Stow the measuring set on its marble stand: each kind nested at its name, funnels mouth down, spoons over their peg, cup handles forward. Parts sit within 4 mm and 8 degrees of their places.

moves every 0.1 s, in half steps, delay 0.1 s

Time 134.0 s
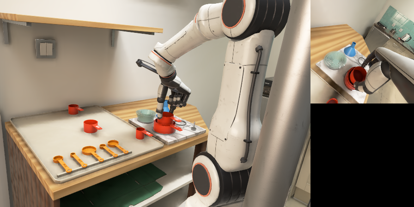C517 R521589496492599507560499580042t522523677i521609678m509563592r486561582l469559574e548492372

R501522498
R501514498
R500506500
hold
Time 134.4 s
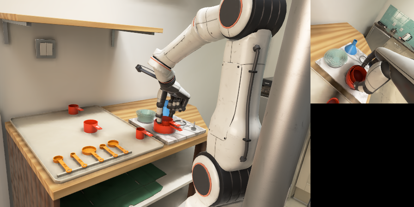C517 R521594496493599507560499580042t522523677i521609678m509563592r486561582l469559574e547492374

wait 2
Rt500503500i500497500
Rt501500500i500499500
R503498499t500499500i500501500
Rt500498500i500502500
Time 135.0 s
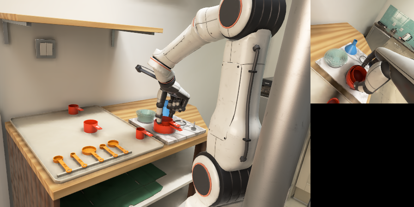C517 R521594496493599507560499580043t522522677i521609678m509563592r486561582l469559574e547492374

Ri500502500
Rt500497500i500503500m500500501r500500501l500500501
Rt500496500i500504500m500499506r500498506l500500503
Rm500500508r500499505l501497507
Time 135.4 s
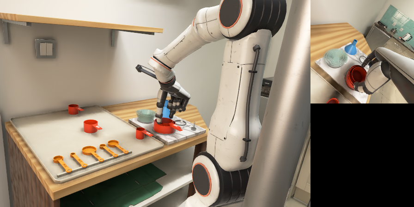C517 R522594496492599507560499580046t522520677i521612678m509563592r486561582l469559574e547492374

Ri500502500m500500508r500501505
Rm500500507r500500503l500500504
Rt499500500m500499505r500500503l500500503
R500498500r500500503
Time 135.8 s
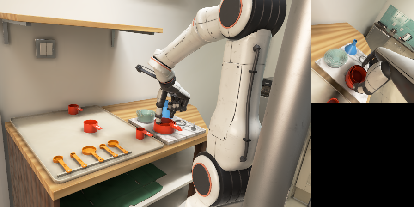C517 R522594496492599507560499580050t522517677i521615678m509562603r486560589l469557582e547492374

R498496499r500499502
R499494497r500499502l501499501
R501492498
R501488498m500500501r500499502l501500501
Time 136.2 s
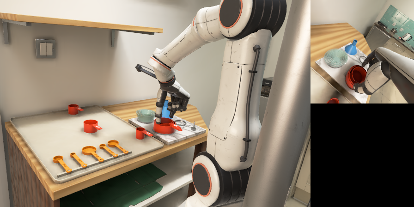C517 R521593496493599507560499580050t521517677i521615678m509562605r486559592l470555584e547492373

R496482500
R487478499r500499501
R464484495502500501500
R436492490
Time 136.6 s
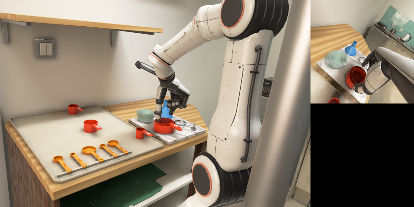C517 R520590496492599507560499580050t521517677i521615678m509562606r486558594l470556585e547492373

R405498488501498503500
R385500486501498505500
R372500485
R367500482501498505500
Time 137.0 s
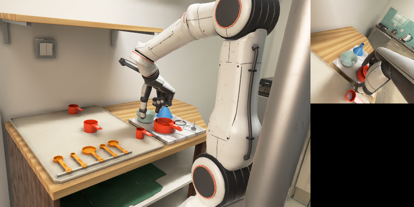C517 R501589494491599509560498580050t521517677i521615678m509562606r486557594l470556585e544492377

R367500482503498506500
R367500482503498506500
R368500483501498505500
R373502483501498505500
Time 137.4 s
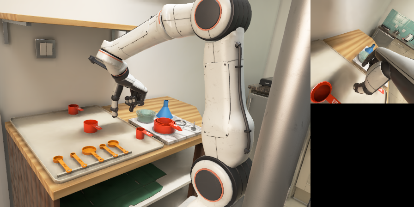C517 R472589490488599511560498580050t521517677i521615678m509562606r486557594l470556585e534494385

R388508485501498505500
R408520487500496507500
R437522493
R465516496
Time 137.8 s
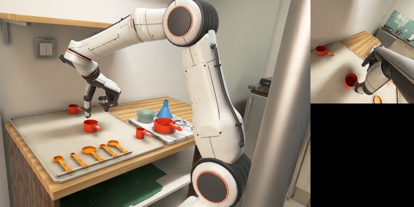C517 R445592487486598512559499581050t521517677i521615678m509562606r486557594l470556585e518500392

R488510497
R498504499501500503500
hold
hold
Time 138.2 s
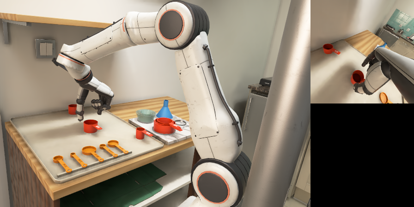C517 R442594486485598512559499581050t521517677i521615678m509562606r486557594l470556585e517500392

hold
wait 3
R504496500
hold
hold
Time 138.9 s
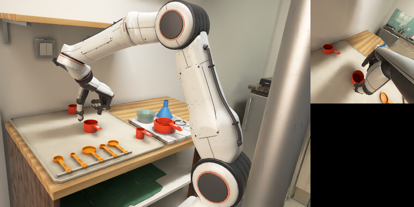C517 R442594487484598512559499581050t521517677i521615678m509562606r486557594l470556585e517500392

hold
R503502499t500502500i500498500
R503506499t501506500i501494500m500500497r500500497l500500498
R503516499t500502500i500498500m500500499r499500500l500500499
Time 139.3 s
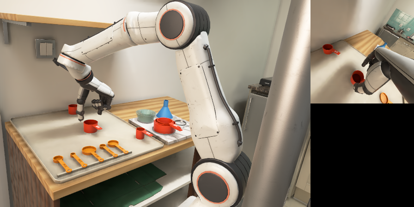C517 R442594487484598512559499581048t521518677i521614678m509562606r486557594l470556585e517500392

R504522500i500501500m500500501r500500501l500500501
R504528500
R503526499m500500501
R501518498
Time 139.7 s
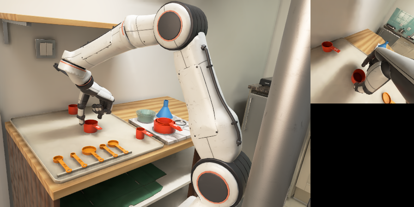C517 R443600487484598512559499581046t521520677i521613678m509562606r486557594l470556585e516501393

R501508498
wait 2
R503498499
hold
Rt500503500i500497500
Rt500506500i500495500
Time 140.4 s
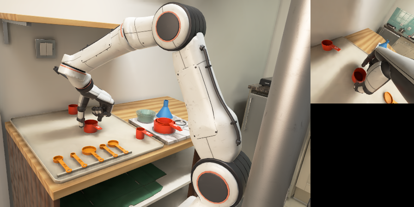C517 R443602487484598512559499581047t521520677i521613678m509562606r486557594l470556585e516501393

Ri500495500
Rt500505500i500495500
Rt500505500i500494500
Ri500494500
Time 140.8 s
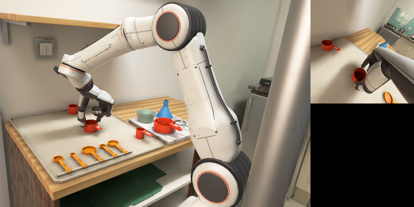C517 R443602487484598512559499581037t521526677i521607678m509562606r486557594l470556585e516501393

Rt500505500i500494500
Rt500503499i500497499m500500499r500500499l501500499
Rt501507499i501493499m500500496r500500496l501500496
Rm500499495
Rt501507499m500500495r500500496l501501496
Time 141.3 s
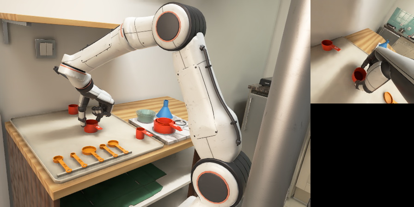C517 R443602487484598512559499581034t521528677i522604678m509562604r486557592l470556583e516501393

Rt500507499i500493499m500500495r500500496l501501496
hold
Rm500500496r500501496l500501497
Rm500500496r499501496l500501497
